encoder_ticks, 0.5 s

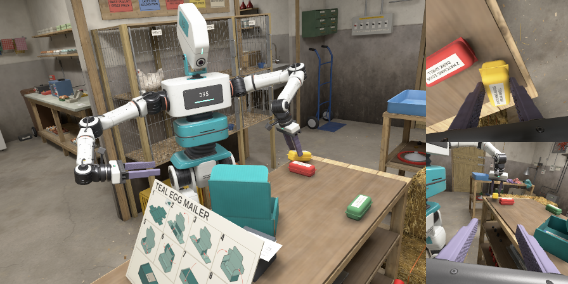R joints 63 75 -81 68 -12 94 -109, 420 -337 183, 0 98 -18, 100 0 0, 72. L joints 110 55 -123 115 -97 87 -30, 405 347 78, -1 34 -94, -100 -3 0, 47. Torso joints 401. Base. Camera 1549 -499 671, -88 33 -34, 38 92 -10
2765,2901,1128,2825,1911,3113,805,72,3301,2670,647,3359,949,3042,1707,47,401,0,0,2048

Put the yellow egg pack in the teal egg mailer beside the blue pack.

2765,2901,1128,2825,1911,3113,806,72,3430,2621,741,3396,1124,3175,1750,44,401,0,0,2048
